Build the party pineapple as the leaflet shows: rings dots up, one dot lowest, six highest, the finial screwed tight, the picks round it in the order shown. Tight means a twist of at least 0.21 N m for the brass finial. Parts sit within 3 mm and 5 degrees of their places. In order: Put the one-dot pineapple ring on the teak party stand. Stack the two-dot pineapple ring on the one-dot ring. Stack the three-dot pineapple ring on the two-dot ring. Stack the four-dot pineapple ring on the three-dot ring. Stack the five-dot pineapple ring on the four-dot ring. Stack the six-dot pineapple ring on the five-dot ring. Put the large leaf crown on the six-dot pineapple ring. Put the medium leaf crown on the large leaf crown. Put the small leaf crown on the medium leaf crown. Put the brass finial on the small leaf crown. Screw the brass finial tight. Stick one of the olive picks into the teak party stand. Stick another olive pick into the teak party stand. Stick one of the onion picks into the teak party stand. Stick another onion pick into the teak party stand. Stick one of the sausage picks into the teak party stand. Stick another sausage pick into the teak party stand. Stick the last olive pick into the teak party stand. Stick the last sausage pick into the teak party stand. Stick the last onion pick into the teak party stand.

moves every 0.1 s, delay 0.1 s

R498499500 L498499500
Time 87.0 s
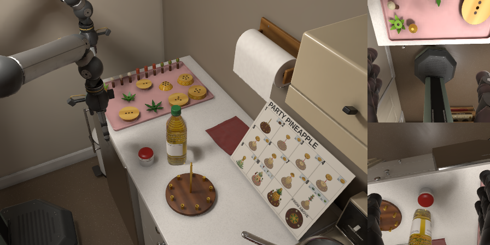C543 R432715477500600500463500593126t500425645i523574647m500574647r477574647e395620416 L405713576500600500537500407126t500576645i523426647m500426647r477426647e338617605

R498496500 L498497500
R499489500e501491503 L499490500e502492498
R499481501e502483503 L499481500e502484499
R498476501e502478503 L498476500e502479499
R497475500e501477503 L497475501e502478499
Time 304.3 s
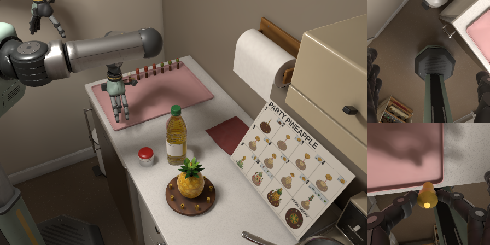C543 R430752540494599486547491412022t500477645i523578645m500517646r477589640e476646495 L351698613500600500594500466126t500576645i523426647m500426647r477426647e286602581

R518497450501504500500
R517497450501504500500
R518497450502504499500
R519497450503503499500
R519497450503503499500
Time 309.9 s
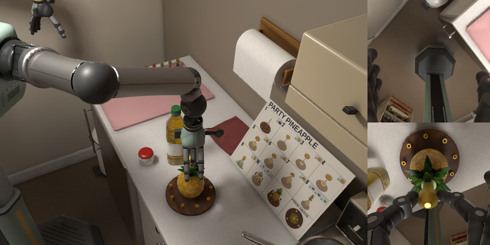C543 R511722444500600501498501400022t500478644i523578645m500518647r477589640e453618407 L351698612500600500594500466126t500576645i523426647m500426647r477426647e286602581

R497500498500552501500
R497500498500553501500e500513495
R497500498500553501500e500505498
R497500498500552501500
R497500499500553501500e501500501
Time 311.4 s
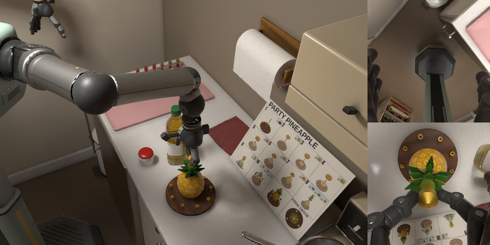C543 R510722444500600500479500598022t500478644i523578645m500518647r477589640e453623404 L351698612500600500594500466126t500576645i523426647m500426647r477426647e286602581

R498500499500553501500
R498500499500553501500
R498500499500553501500e503500503
R498500499500552501500
R498500499500552501500e502497503
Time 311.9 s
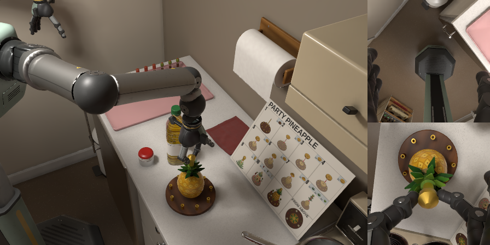C543 R511722445500600500569500572022t500479644i523578645m500518647r477589640e453623405 L351698612500600500594500466126t500576645i523426647m500426647r477426647e286603581

R498500499500552501500
R498500499500553501500
R498500499500549501500
R498500499500531500500
R498500499500511500500
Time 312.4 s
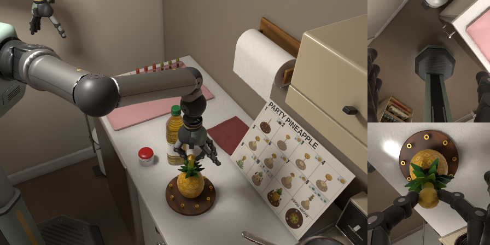C543 R511722445500600501599500490022t500479644i523578645m500518647r477589640e453625405 L351698612500600500594500466126t500576645i523426647m500426647r477426647e286603581

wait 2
Rt500508497i500499500m500484494
Rt500493504i500498501m500501502r500504497
Rt500470507i500497501m500521505r500508494
Rt500455503i500497501m500549501r500507495
Rt500454497m500549498r500512490
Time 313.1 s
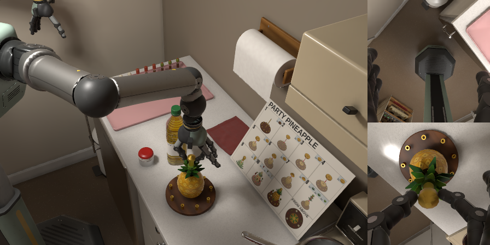C543 R511723444500600500599500486034t500471648i523577646m500523649r477591639e453625404 L351698612500600500594500466126t500576645i523426647m500426647r477426647e286603581

Rt500468494m500531496
Rt500484496m500515496
Rt500493497r500504496
Rt500495498r500503498
R498499499500489500500t500501499i500496500m500498499r500504496
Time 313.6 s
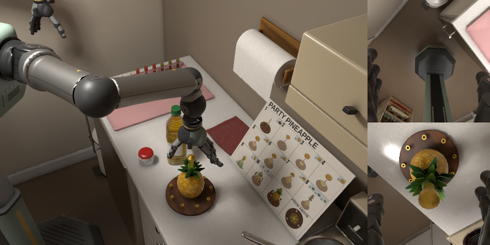C543 R511723445500600501599500486126t500427646i523574646m500572648r477599633e453625404 L351698612500600500594500466126t500576645i523426647m500426647r477426647e286603581

R498500499500468499500t500505499i500492500m500494499
R498500498500453499500t500509499i500490500m500491499
R498499498500447499500t500510500i500490500m500491500
R498498498500447499500t500510500i500490500m500490500
R499498498500447499500t500508500i500489500m500490500
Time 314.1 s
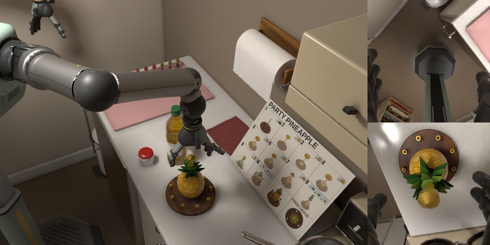C543 R511723444500600501589500545111t500434645i523563647m500563647r477602629e453621406 L351698612500600500594500466126t500576645i523426647m500426647r477426647e286603581

R500498499500448499500t500507500i500489500m500489500
R500498500500447499500t500506500i500489500m500489500
R500498500500446499500t500506500i500489500m500488500
R500497500500447499500t500507499i500489500m500488500
R499497501500447499500t500508499i500488500m500488500e503491508
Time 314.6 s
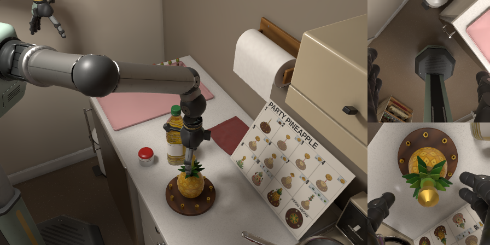C543 R511723444500600500511500599085t500444645i523547647m500547647r477603629e454614410 L351698612500600500594500466126t500576645i523426647m500426647r477426647e286603581

R499498502500448499500t500509500i500488500m500489500
R498498501500448499500t500510500i500488500m500489500
R497498501500448499500t500510500i500494500m500494500
R497498501500448499500t500510500i500495500m500495500
R497499501500447499500t500510500i500496500m500495500
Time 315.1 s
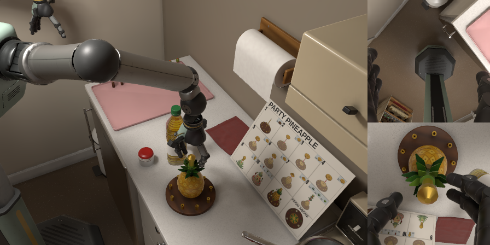C543 R511722445500600501423500564057t500456645i523531647m500531647r477603629e454607414 L351698612500600500594500466126t500576645i523426647m500426647r477426647e286602581

R496499500500448499500t500511500
R495499499500447499500t500501500i500499500m500499500
R496499498500448499500t500507499i500494499m500494499r500498502e501491510
R497498498500447499500t500502500i500499500m500499500r500500501
R496499498500447499500t500505500
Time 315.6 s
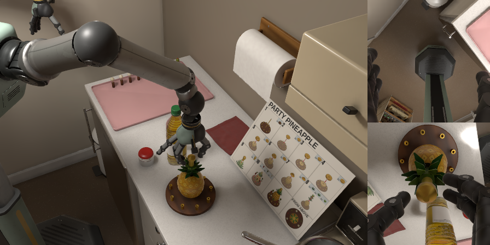C543 R510722445500600501404500471043t500466645i523526647m500526647r477602629e455601420 L351698612500600500594500466126t500576645i523426647m500426647r477426647e286602581

R496499497500448499500t500504500i500499500m500499500
R497499497500448499500t500510497i500493498m500493498r500497503
R498498497500448499500t500502500i500501500m500501500r500501499
R498499497500447499500
R499499496500448499500
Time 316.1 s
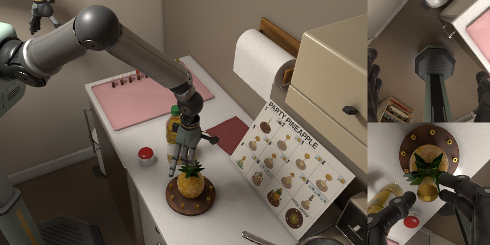C543 R509722444500600501473501404030t500474644i523522646m500522646r477600631e455594428 L351698612500600500594500466126t500576645i523426647m500426647r477426647e286602581

R499499497500459500500
R499499498500480500500
Rm500501500
hold
hold
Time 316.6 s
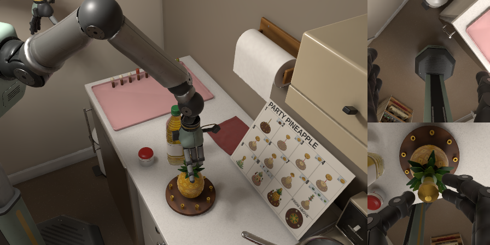C543 R509722443500600501529501404036t500472645i523526646m500526646r477602629e456592434 L351698612500600500594500466126t500576645i523426647m500426647r477426647e286602581

Rt500503500i500497500m500496500
R499498499t500505500i500495500m500495500
hold
R499499499500503500500t500505500i500495500m500495500
R499500500500522500500t500505500i500495500m500495500e500506490
R498499501500543500500t500505500i500495500m500495500
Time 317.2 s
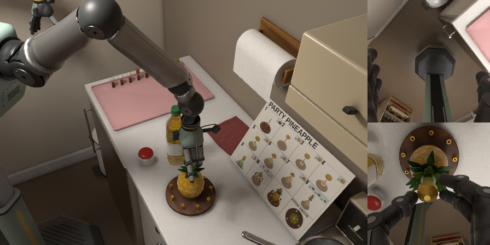C543 R509722443500600501528501404028t500476645i523522646m500522646r477602629e456592434 L351698612500600500594500466126t500576645i523426647m500426647r477426647e286602581

R499499501500552500500t500499500i500495500m500495500
R499499502500554501500i500495500m500501500
R500499502500554501500i500495500
R501499502500553501500i500495500m500501499
R501499501500554500500i500495500
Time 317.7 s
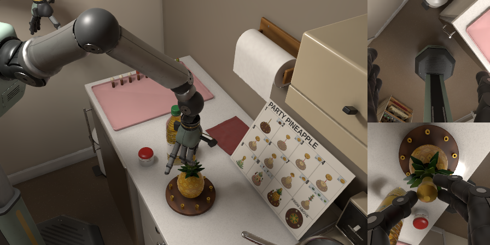C543 R509722444500600501449501414025t500476645i523514646m500519647r477602629e455597425 L351698612500600500594500466126t500576645i523426647m500426647r477426647e286602581

R500499501500554500500i500495500
R500499500500553501500i500495500
R501499500500553501500t500501500i500499500e502517488
R501499500500554501500t500506498i500498498m500496499r500498502
R501499500500553501500t500511497i500495497m500492498r500495505
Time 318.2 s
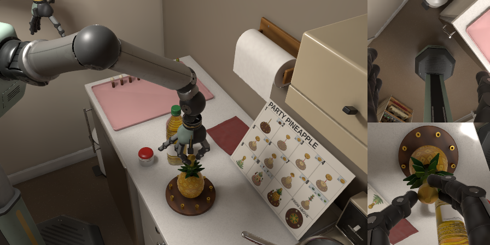C543 R511722445500600501400500508026t500476645i523507647m500520646r477602629e455604418 L351698612500600500594500466126t500576645i523426647m500426647r477426647e286603581

R501499499500553500500t500513496i500493497m500490497r500494505
R501499498500553500500r500494505
R501499498501554501500t500511496i500493497m500489497r500494505
R501499498500554501500t500511496r500494505
R500499497500554500500r500494504
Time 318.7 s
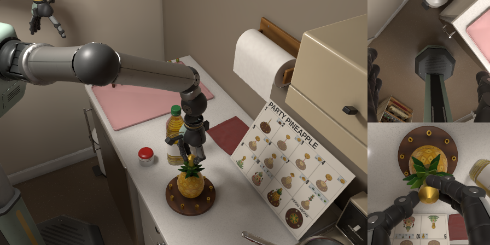C543 R512722444500600501453499588022t500480644i523505645m500519646r477596635e454610412 L351698612500600500594500466126t500576645i523426647m500426647r477426647e286603581

R500499497500553500500
R500499497500553501500r500497502
R499499496500554501500m500488496r500495503e500515492
R499499496500554500500e498514491
R498500496500553500500e499514493
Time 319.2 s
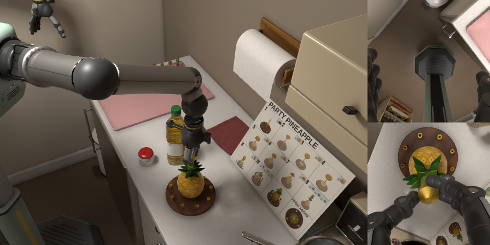C543 R512722444500600501550499587022t500480644i523505645m500519646r477588640e454617408 L351698612500600500594500466126t500576645i523426647m500426647r477426647e286602581

R498499496500554501500r500497501
R498499496500550501500
R498500496500532500500i500494498r500497501
R498499497500511500500r500496502
R499499497i500495498r500495502
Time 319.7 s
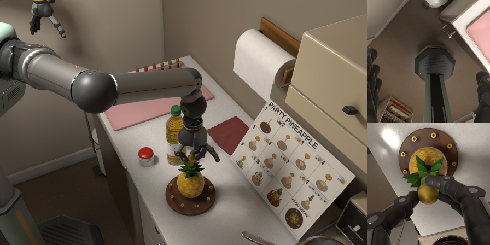C543 R511722443500600501598500518022t500479644i523505645m500519646r477583643e453623404 L351698612500600500594500466126t500576645i523426647m500426647r477426647e286602581

hold
Rt500509497i500496498m500492497r500498501
Rt500503499i500499499m500497499r500502499
R499500496t500499500i500501500m500501500r500503499
hold
Rt500499500i500501500m500501500
Rt500499500i500502500m500501500
Rt500497500i500504500m500503500
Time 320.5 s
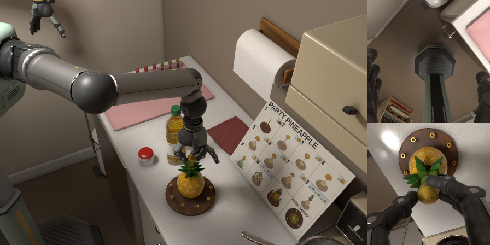C543 R511722443500600501599500517025t500478645i523506645m500520646r477581644e453623404 L351698612500600500594500466126t500576645i523426647m500426647r477426647e286602581

Rt500493500i500511501m500506500r500507496
Rt500491500i500519501m500507500r500514492
Rt500494500i500524500m500505500r500514492
Rt500498500i500516500m500502500r500512492
Rt500501500i500505500m500499500
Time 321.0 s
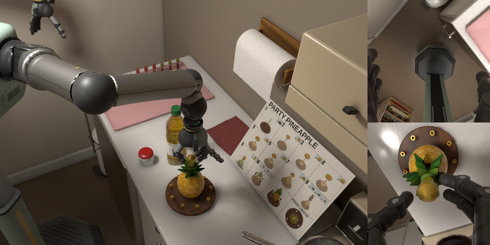C543 R512722442500600501599500517040t500470645i523526646m500528646r477595636e453623404 L351698612500600500594500466126t500576645i523426647m500426647r477426647e286602581

Rt500502500i500498501r500506495
Rt500502500r500505496
hold
hold
R499499499500497500500
R499499500500478499500r500502498
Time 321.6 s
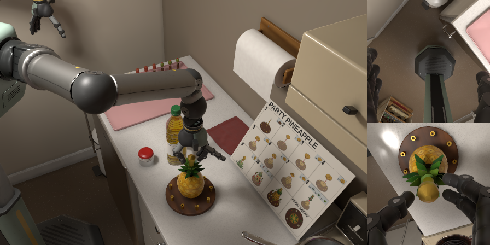C543 R511722442500600501599500517037t500471645i523527647m500526646r477601630e453623404 L351698612500600500594500466126t500576645i523426647m500426647r477426647e286603581

R500498501500457499500
R501498502500447499500
R501499502500446499500
R500499502500447499500e503492507
R499498501500447499500
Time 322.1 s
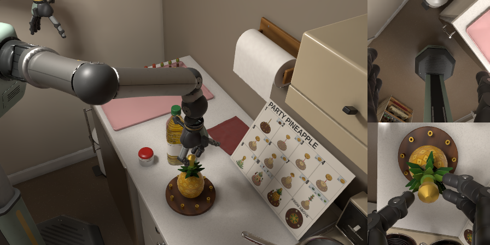C543 R512722443500600501562499578037t500471645i523527647m500526646r477601631e454618408 L351698612500600500594500466126t500576645i523426647m500426647r477426647e286603581

R499498501500446499500
R498498502500447499500
R498499503500447499500
R497499502500446499500
R497499501500446499500
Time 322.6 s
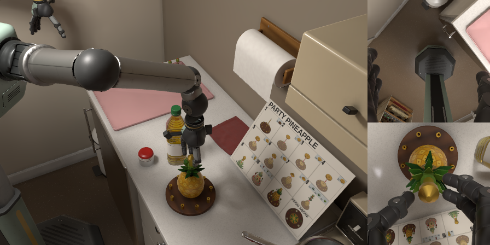C543 R512722444500600501467499595037t500471645i523527647m500526646r477601631e455612412 L351698612500600500594500466126t500576645i523426647m500426647r477426647e286603581

R496498501500447499500e501490508
R496499501500447499500
R496499500500447499500
R496499499500446499500
R496499499500447499500
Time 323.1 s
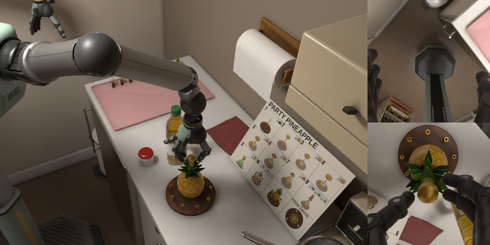C543 R511722445500600500402500522037t500471645i523527647m500526646r477601631e455605417 L351698612500600500594500466126t500576645i523426647m500426647r477426647e286603581

R496499499500446499500
R496498498500447499500
R496498497500447499500
R497499497500447500500
R497499497500446500500e502492513
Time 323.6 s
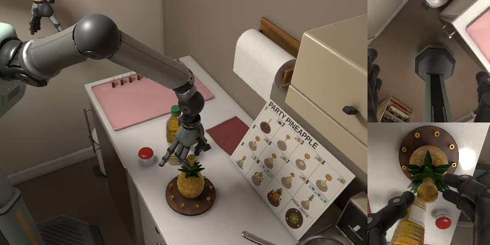C543 R510722445500600500429500430037t500471645i523527647m500526646r477601631e455597424 L351698612500600500594500466126t500576645i523426647m500426647r477426647e286603581

R498499497501446499500
R499499497501447499500
R499499496500451499500
R499499497500470499500
R498498499500490500500
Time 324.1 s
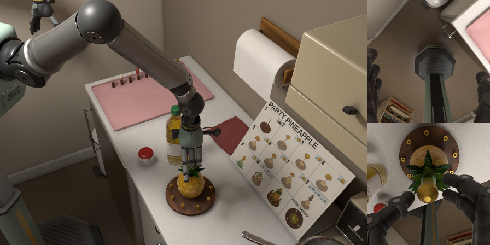C543 R510722443500600501520501402037t500471645i523527647m500526646r477601631e456593432 L351698612500600500594500466126t500576645i523426647m500426647r477426647e286603581

R498498499500498500500
R499499499
hold
Rt500501500i500498500m500499500r500502498
Rt500505500i500495500m500496500
Ri500495500m500496500
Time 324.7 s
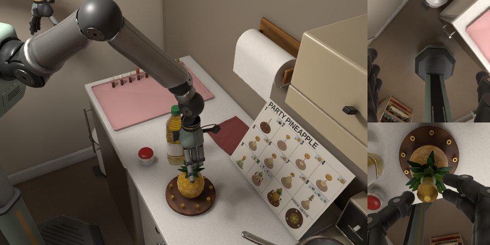C543 R510722443500600501529501404037t500472645i523526647m500526646r477601631e456592433 L351698612500600500594500466126t500576645i523426647m500426647r477426647e286603581

R499499499t500505500i500495500m500496500r500502498
Rt500505500i500495500m500496500
Rt500505500i500495500m500496500
Rt500499500i500495500m500496500
Rt500499500i500495500m500496500
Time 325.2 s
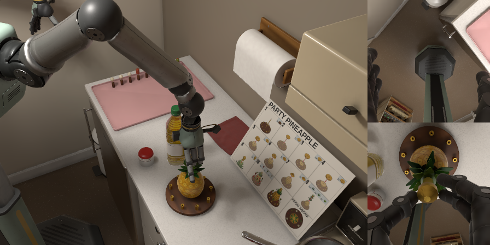C543 R510722443500600501529501404026t500477645i523520647m500521646r477600631e456592433 L351698612500600500594500466126t500576645i523426647m500426647r477426647e286603581

Ri500495500m500501500
Ri500495500m500501500
Ri500495500
Ri500495500
Ri500495500
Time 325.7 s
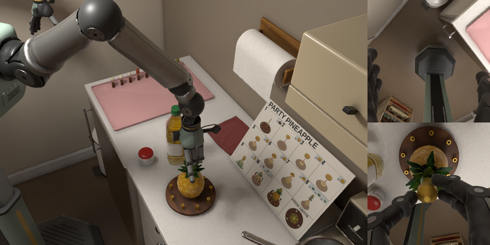C543 R510722443500600501529501404026t500476645i523512647m500520647r477600631e456592433 L351698612500600500594500466126t500576645i523426647m500426647r477426647e286603581

Rt500501500i500499500m500499500
Rt500505499i500497498m500497499r500501499
Rt500507498i500496497m500495498r500498502
Rm500496499r500495504
Rt500507498i500495498m500495499r500493505
R498498499500504500500t500508497i500495498r500493505
R498498500500523500500i500494498m500494498r500493505
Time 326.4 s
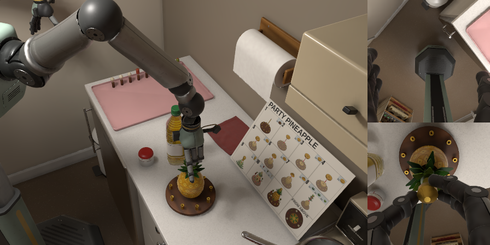C543 R510722443500600501529501404023t500478645i523509646m500519646r477595636e456592433 L351698612500600500594500466126t500576645i523426647m500426647r477426647e286603581

R498499501500542500500t500509497m500493498r500493504
R498498502500551500500i500494498r500494504
R499498502500553500500t500510497i500493498m500492498r500495503
R500499502501554501500t500512496i500493497m500491497r500495502
R500499502501555501500i500492497m500490497r500497501e500514483
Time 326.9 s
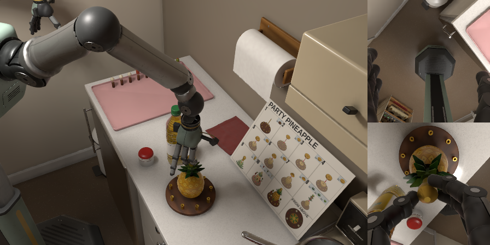C543 R510722444500600501449500414022t500479644i523508646m500518646r477585642e455595427 L351698612500600500594500466126t500576645i523426647m500426647r477426647e286603581

R500499501500554501500r500497501
R501499501500553501500r500496502
R501499500500553500500
R502499500500554500500
R502499499500554501500
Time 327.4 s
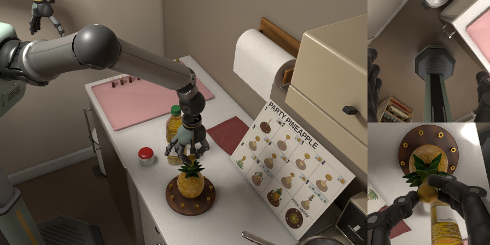C543 R511722445500600501400500498021t500479644i523507646m500518646r477579645e455602419 L351698612500600500594500466126t500576645i523426647m500426647r477426647e286603581

R502499498500553501500
R501499498500553501500e501516489
R501499497500554500500
R501499497500554500500
R500499496500553501500
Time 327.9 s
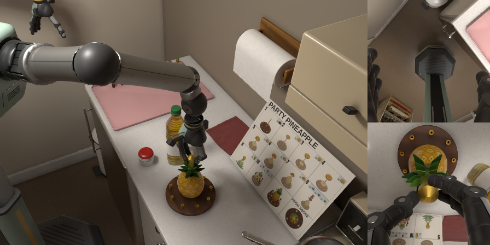C543 R512722445500600501445499584021t500479644i523508646m500518646r477579645e455610413 L351698612500600500594500466126t500576645i523426647m500426647r477426647e286602581

R500499496500554501500
R500499496500554501500
R499499496500553500500
R498499496500554500500
R498499496500554501500
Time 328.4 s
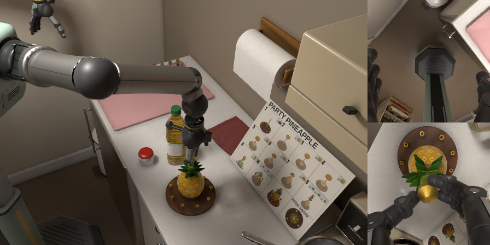C543 R512722444500600501542499591021t500479644i523508646m500518647r477578645e454616409 L351698612500600500594500466126t500576645i523426647m500426647r477426647e286602581

R498499496500554501500e499516492
R497499496500553501500e499515493
R497499497500549500500
R497499497500532500500
R498499498500511500500
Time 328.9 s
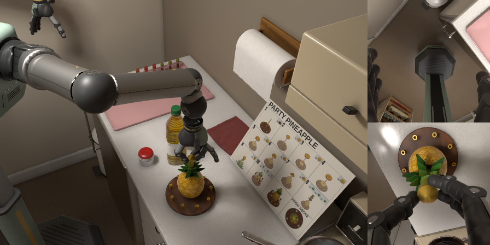C543 R512722443500600501598500520021t500479644i523508646m500518646r477578645e453623405 L351698612500600500594500466126t500576645i523426647m500426647r477426647e286603581

hold
hold
R499499498500500500500t500506498i500496498m500494498
Rt500501500i500499500m500499500
Rt500499500i500501500m500501500
hold
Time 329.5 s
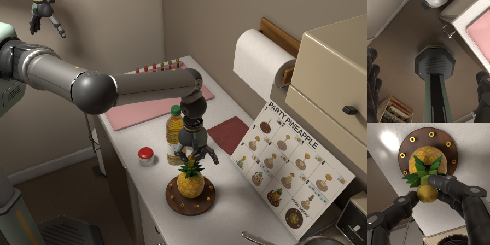C543 R512722443500600501599500515022t500478645i523508646m500518647r477578645e453623404 L351698612500600500594500466126t500576645i523426647m500426647r477426647e286603581

Rt500499500i500501500m500501500
Ri500502500m500501500
Rt500495500i500506500m500505500r500502499
Rt500490500i500515500m500508500r500513493
Rt500491500i500520499m500506500r500516491
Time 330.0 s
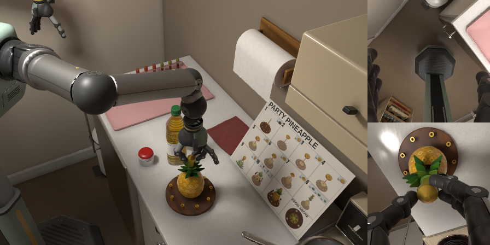C543 R512722443500600501599500515027t500476645i523511646m500521647r477579645e453623404 L351698612500600500594500466126t500576645i523426647m500426647r477426647e286603581

Rt500496500i500515500m500503500r500515491
Rt500501500i500506500r500511492
Rr500507494
R499498500500488500500t500503500i500499500
R500499500500466499500r500504496
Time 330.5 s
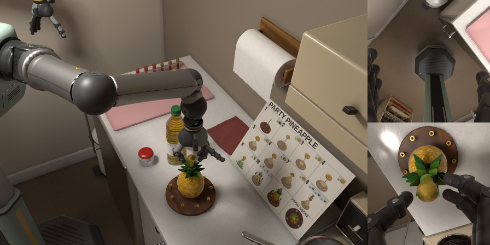C543 R512722442500600501599500515039t500469645i523528646m500527647r477598634e453623404 L351698612500600500594500466126t500576645i523426647m500426647r477426647e286603581

R500499500500451499500r500504496
R500499501500447499500r500504496
R500499502500447499500
R500499502500446499500e504492508
R499499502500446499500
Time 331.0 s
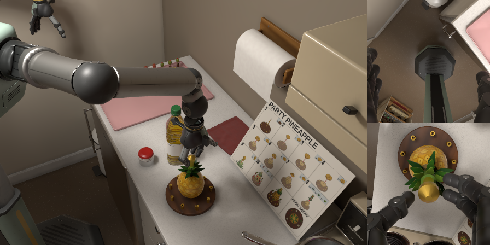C543 R512722443500600501555499583037t500472645i523527646m500527647r477597634e454617408 L351698612500600500594500466126t500576645i523426647m500426647r477426647e286603581

R499499502500446499500
R498499502500447499500r500504497
R497499502500446499500
R497499502500446499500
R497499501500446499500r500504496
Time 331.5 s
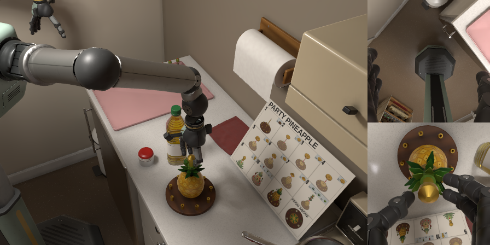C543 R512722445500600501459499591037t500472645i523527646m500527647r477598633e455611412 L351698612500600500594500466126t500576645i523426647m500426647r477426647e286603581

R496499501500446499500e501490508
R496499501500447499500r500504497
R496499499500446499500r500502498
R496498498500447499500r500504497
R496498499500447499500r500502498
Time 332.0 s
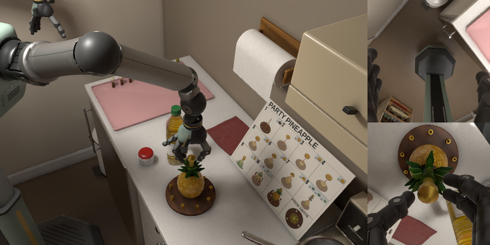C543 R511723445500600500401500513037t500472645i523527646m500527647r477601631e455605417 L351698612500600500594500466126t500576645i523426647m500426647r477426647e286602581

R496499499500446499500r500501499
R496499498500446499500
R497499497500446499500r500502498
R497499497500447499500e502493511
R497499496500447500500
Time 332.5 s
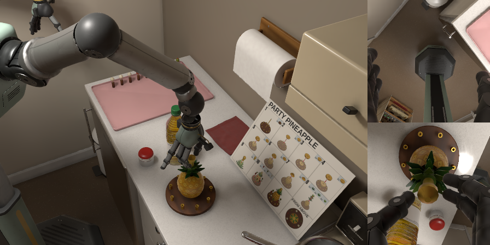C543 R510722445500600500429500430037t500472645i523527646m500527647r477601631e455597425 L351698612500600500594500466126t500576645i523426647m500426647r477426647e286603581

R498499496500447500500
R499499497501447499500
R499499498501459499500
R499498498500480499500
hold
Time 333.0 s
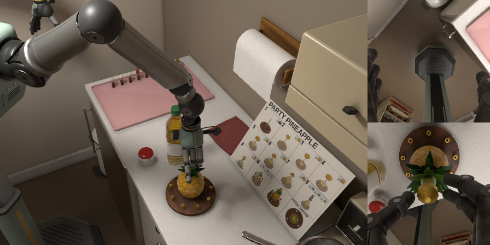C543 R510723443500600501524501403037t500472645i523527646m500527647r477601631e456593432 L351698612500600500594500466126t500576645i523426647m500426647r477426647e286602581

R498499499
hold
Rt500504500i500497500m500496500r500502498
Rt500505500i500496500m500495500
Rt500505500i500496500m500495500
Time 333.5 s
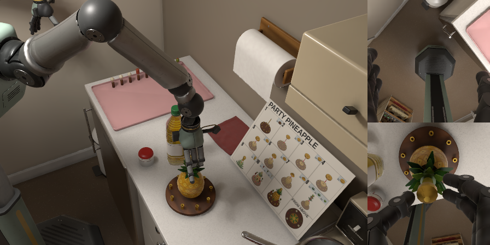C543 R510723443500600501529501404036t500472645i523527646m500526647r477601631e456593432 L351698612500600500594500466126t500576645i523426647m500426647r477426647e286602581

Rt500505500i500496500m500495500
Rt500505500i500496500m500495500
Rt500502500i500496501m500495500
Rt500499500i500496501m500498500
Ri500495500m500500499
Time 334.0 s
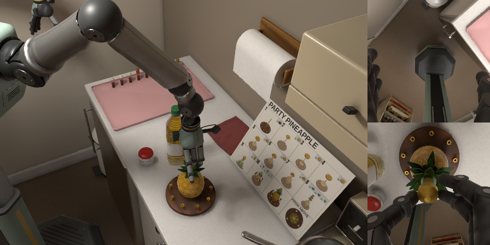C543 R510723443500600501528501404024t500478645i523521646m500519647r477600631e456593432 L351698612500600500594500466126t500576645i523426647m500426647r477426647e286602581

R498499499i500494500
Ri500494500
Rt500501500i500494500
Ri500494500
Ri500494500
